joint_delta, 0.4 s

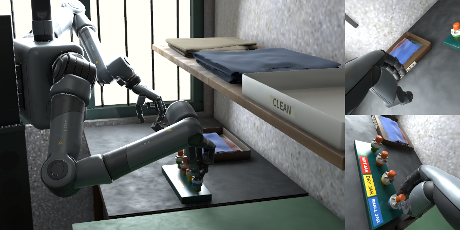R joints -28 31 37 121 -111 81 139, 355 -386 79, 1 -1 -100, 90 43 1, 4, tips 11 33 122, 24 56 124, 6 51 123, -14 42 56. L joints 108 67 -123 144 33 -46 97, 430 38 132, -1 0 -100, -88 47 1, 40, tips 17 -18 123, 26 -75 124, 6 -74 124, -13 -40 66. Torso joints 565. Base. Camera -443 -1588 633, 49 83 -26, 86 -51 -1

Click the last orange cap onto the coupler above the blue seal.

R502500498494500501497496t506520493i499490496m500493496r500500500 L503497502498507500499501t500499500i500500500m500499501r500500499 T499 B500500500
